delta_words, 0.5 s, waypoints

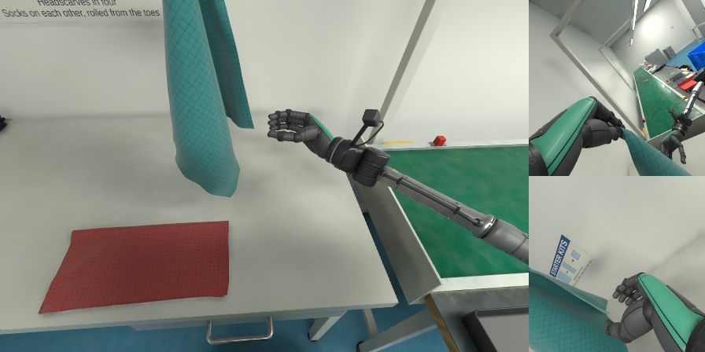R 25 320 452, -100 -1 4, 4 1 100, 41, tips 15 19 124, 21 75 125, 4 75 125, -12 76 122, -28 79 110. L -114 -7 442, 51 85 11, -84 52 -16, 0, tips 13 -50 124, 22 -54 127, 2 -47 126, -12 -47 121, -27 -49 110. Base. Head -6 41. Camera 1319, 1 73 68, 100 -1 0

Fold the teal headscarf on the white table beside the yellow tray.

R left 64 up 2 away 12 tipaway 0 open 1t500499500i500500500m500500500r500500500l500500500 L near 1 tipaway 0t506469484i497523490m503509495r500499500l500500500 B500500500 E500501
